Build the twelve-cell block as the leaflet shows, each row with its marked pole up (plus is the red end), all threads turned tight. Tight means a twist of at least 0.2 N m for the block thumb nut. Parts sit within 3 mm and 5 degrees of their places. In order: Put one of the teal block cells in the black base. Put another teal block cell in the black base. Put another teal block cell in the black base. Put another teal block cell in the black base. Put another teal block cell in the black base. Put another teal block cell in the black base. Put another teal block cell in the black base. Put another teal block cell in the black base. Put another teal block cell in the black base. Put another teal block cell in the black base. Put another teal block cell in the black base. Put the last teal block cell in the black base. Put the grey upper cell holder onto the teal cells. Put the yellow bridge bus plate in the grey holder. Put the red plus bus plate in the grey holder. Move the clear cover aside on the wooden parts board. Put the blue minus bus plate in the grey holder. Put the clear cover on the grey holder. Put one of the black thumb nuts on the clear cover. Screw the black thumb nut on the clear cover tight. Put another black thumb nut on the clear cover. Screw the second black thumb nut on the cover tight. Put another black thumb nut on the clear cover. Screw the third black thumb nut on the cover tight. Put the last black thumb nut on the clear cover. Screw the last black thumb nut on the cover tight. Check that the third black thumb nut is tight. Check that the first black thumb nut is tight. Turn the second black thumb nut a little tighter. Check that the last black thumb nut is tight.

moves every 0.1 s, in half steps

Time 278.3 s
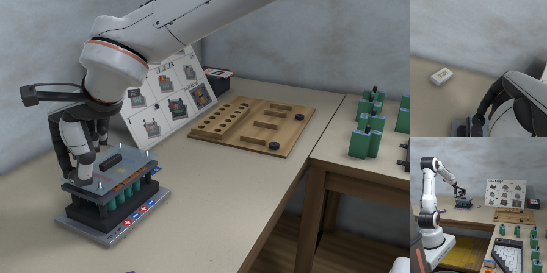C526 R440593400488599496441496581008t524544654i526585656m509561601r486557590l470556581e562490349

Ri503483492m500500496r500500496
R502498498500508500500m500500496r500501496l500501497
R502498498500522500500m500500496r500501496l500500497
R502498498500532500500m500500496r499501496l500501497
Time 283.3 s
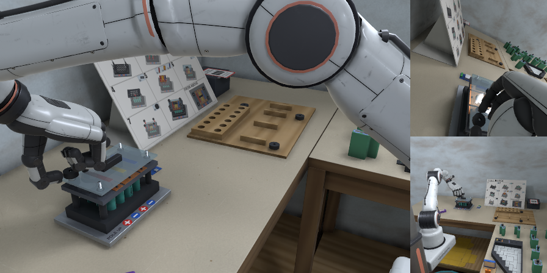C526 R441593400495599511574496567016t524540655i524593656m509562604r486559591l469557582e524517350

R504496500500494500500r500499502l501499501
R504494502500470502500l501499501
R502494502500446502500
R504494500500436502500l500499501
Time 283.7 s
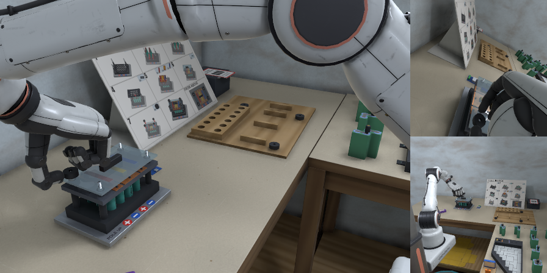C526 R440593400493599510563497578016t524540655i524593656m509562605r486558593l470556584e531510349

R504496500500436500500
R504494502502434502500
R504496504502434502500
R504498502500434502500
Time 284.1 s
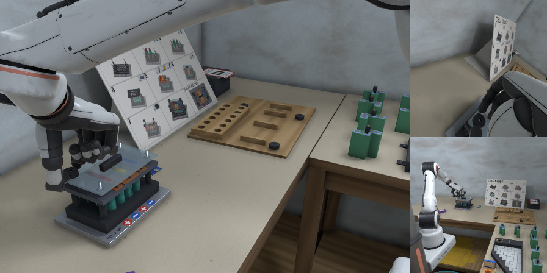C526 R440593400489599505512496599016t524540655i524593656m509562605r486557593l469555584e545498347

R502500502500440502500
R504498502500464502500
hold
hold
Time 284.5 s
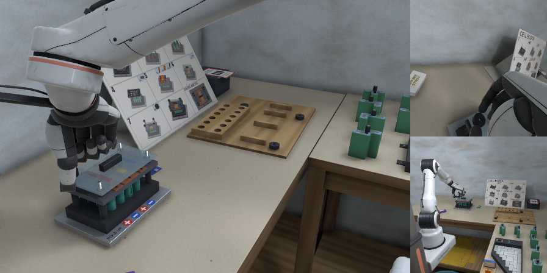C526 R440593400488599501484497599016t524540655i524593656m509562605r486557593l469555584e553493347

hold
Rt500503500i500497500
Rt500505500i500495500
hold
R502498500t500498500i500495500
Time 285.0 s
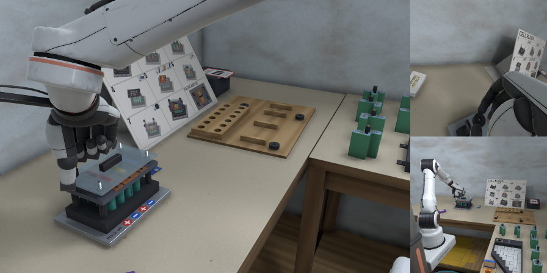C526 R440593400488599501484497599012t524543655i525590656m509562605r486557593l469555584e553493347

Ri500495500
Rt500499500i500499500
Rt501507498i501495497m500500498r500500498l501501498
Rt501511496i501492495m500499495r500500496l501501496
